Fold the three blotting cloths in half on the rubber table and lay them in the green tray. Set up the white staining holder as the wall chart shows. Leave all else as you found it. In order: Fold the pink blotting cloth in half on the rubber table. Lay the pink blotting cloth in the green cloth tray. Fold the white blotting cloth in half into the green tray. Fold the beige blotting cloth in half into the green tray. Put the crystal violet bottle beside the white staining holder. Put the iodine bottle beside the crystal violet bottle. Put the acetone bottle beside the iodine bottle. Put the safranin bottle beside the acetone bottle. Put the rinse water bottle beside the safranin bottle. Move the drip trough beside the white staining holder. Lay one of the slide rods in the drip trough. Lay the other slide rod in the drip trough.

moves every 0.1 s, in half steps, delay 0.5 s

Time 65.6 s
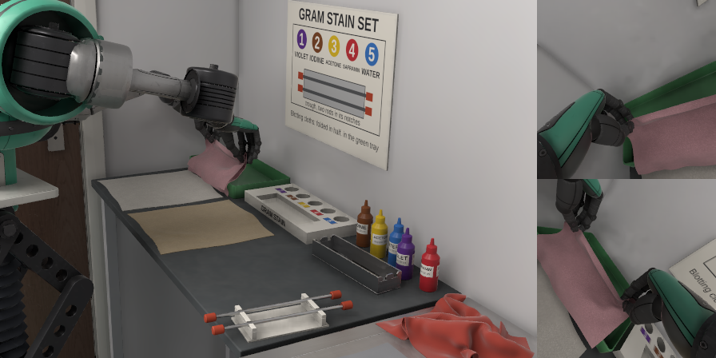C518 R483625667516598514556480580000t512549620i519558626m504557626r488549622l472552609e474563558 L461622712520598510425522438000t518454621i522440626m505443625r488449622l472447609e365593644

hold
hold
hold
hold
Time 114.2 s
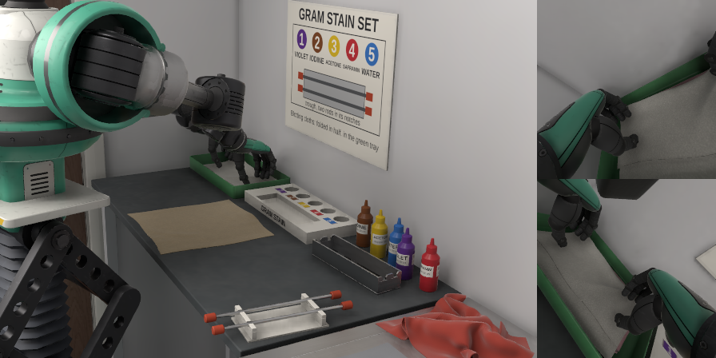C518 R491640675514598517560478577033t515523624i521571625m504571625r487572622l472573609e477569568 L470638716516598515427522436034t515477624i521429625m504428626r488428622l472427609e383590637

R504500501 L504500501
R507500503 L505500503
R505496503 L505496503t500501500
R502482502 L504482501
R500464498 L502466498t500499500
R493450481 L490450487
R485446464 L480446475
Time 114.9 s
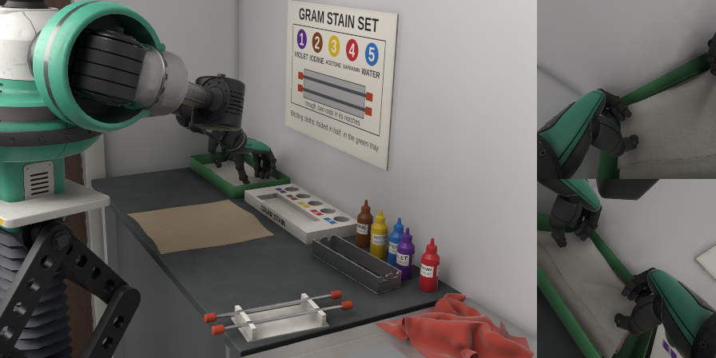C518 R491640675514598517560478577034t515522624i521571625m504571625r487572622l472573609e477569568 L471638716516598515427522436035t515478624i521429625m504428626r488428622l472427609e383589637

R481442454 L475444467
R482446458e547480465 L477446469
R490466473 L485464480
R497488490
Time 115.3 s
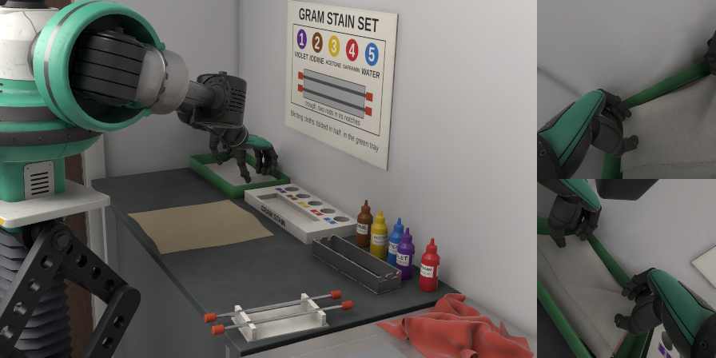C518 R491635676514598517560478577034t515522624i521571625m504571625r487572622l472573609e481566566 L471633716516598515427522436035t515479624i521429625m504428626r488428622l472427609e382590637

hold
hold
R496502484498500500500i500501500m500501500r500501500l500501500 L498500484498502500500t500501500i500499500l500499500
R493502469498502502500t500499500i500502500m500502500r500502500l500502500 L495500468498504500500i500498500m500499500r500499500l500498500
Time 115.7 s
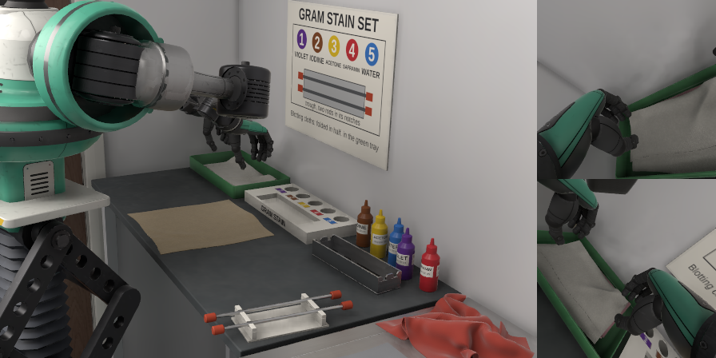C518 R488624667514597518560477577034t515522624i521571625m504571625r487572622l472573609e491561559 L467622710516597516427523436034t515478624i521429625m504428626r488428622l472427609e374593637

R494502458498502502500 L492502459498506502500
R493504454496502503500t500498500i500502500r500502500l500502500 L491504455499506504500t500502500i500498500m500498500r500498500l500498500
R493506449496502503500i500501500r500501500 L491506451497506505500t500501500i500499500
R492506447496504503500t500498500i500501500m500501500r500501500 L490506447496506503500t500502500i500499500m500498500r500498500l500498500
